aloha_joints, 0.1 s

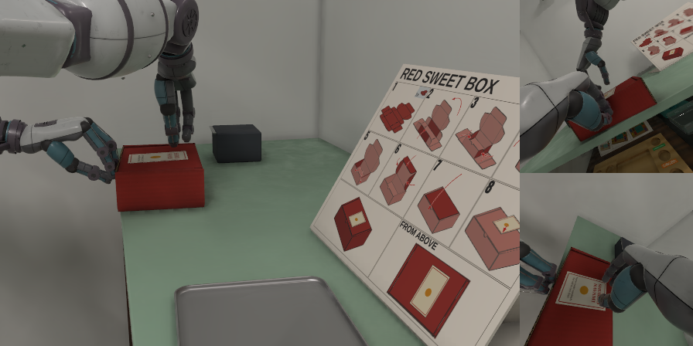R joints 70 13 -66 76 66 -59 -19, 730 172 116, 1 0 -100, 32 95 0, 29, tips 21 33 153, 30 83 155, 6 83 154. L joints -3 9 -8 116 -19 -22 27, 594 177 45, 66 -2 -75, -75 2 -66, 0, tips 21 -51 152, 29 -64 154, 6 -62 153. Torso joints 538. Base. Camera 616 -917 318, 25 94 -25, 97 -25 0
[-0.055, 0.164, -0.133, 2.028, -0.336, -0.376, 0.464, 0.00, 0.021, -0.051, 0.152, 0.029, -0.064, 0.154, 0.006, -0.062, 0.153, 1.221, 0.227, -1.152, 1.331, 1.146, -1.038, -0.338, 0.25, 0.021, 0.033, 0.153, 0.030, 0.083, 0.155, 0.006, 0.083, 0.154, 0.538, 0.000, 0.000, 0.000]

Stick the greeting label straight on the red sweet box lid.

[-0.027, 0.168, -0.138, 2.007, -0.327, -0.385, 0.462, 0.00, 0.022, -0.052, 0.152, 0.030, -0.061, 0.153, 0.006, -0.062, 0.154, 1.220, 0.227, -1.153, 1.329, 1.146, -1.037, -0.339, 0.25, 0.021, 0.034, 0.153, 0.029, 0.083, 0.155, 0.006, 0.083, 0.154, 0.538, 0.000, 0.000, 0.000]
